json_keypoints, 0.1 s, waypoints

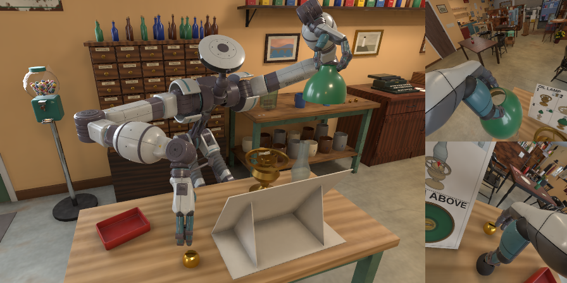R 726 -500 75, 0 0 -100, 85 -53 -1, 81, tips 21 7 153, 30 108 154, 6 109 155. L 676 168 533, 20 -32 -93, -86 -51 -1, 55, tips 21 -20 153, 30 -94 155, 5 -95 154. Camera 1325 -767 676, -78 48 -41, 53 85 -1
{"right": {"points": [726.5, -500.1, 195.3, 682.9, -472.6, 75.6, 768.8, -526.5, 75.0], "thumb": [21.3, 6.7, 153.4], "index": [29.9, 108.5, 154.4], "middle": [6.0, 108.6, 154.7]}, "left": {"points": [652.0, 206.7, 644.5, 643.5, 148.9, 533.2, 707.8, 187.2, 533.6], "thumb": [21.2, -19.6, 153.3], "index": [29.8, -94.3, 154.6], "middle": [5.5, -95.4, 154.2]}}

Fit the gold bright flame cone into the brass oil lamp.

{"right": {"points": [779.6, -515.8, 194.3, 734.0, -489.0, 74.4, 825.1, -541.6, 74.2], "thumb": [21.4, 4.7, 153.3], "index": [29.9, 110.6, 154.3], "middle": [6.1, 110.5, 154.7]}, "left": {"points": [653.1, 206.7, 646.9, 650.5, 153.3, 535.4, 702.3, 183.5, 535.8], "thumb": [24.3, -44.7, 149.1], "index": [29.2, -77.7, 151.5], "middle": [5.6, -86.3, 151.6]}}
